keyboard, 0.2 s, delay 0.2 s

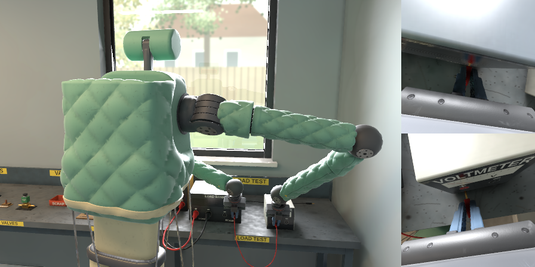R 383 706 1496, 5 89 45, 99 0 -11, 10. L 184 706 1589, 7 90 44, 99 0 -16, 10. Base. Camera 762, 0 16 99, 100 0 0

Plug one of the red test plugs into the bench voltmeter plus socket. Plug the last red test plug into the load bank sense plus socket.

R> x10 L> x10
